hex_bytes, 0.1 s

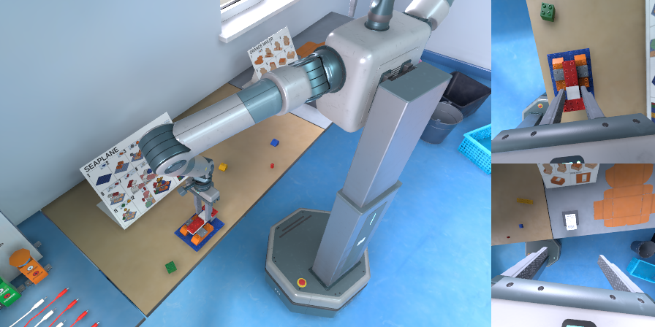R 509 618 1472, 0 100 0, 81 0 59, 128. L -163 1096 730, -6 100 -7, -77 0 64, 41. Base. Camera 1168, 0 74 67, 100 0 0

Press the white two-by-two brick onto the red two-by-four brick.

7FD8048018008008000007FF7FE7F0800800800AE9800800800
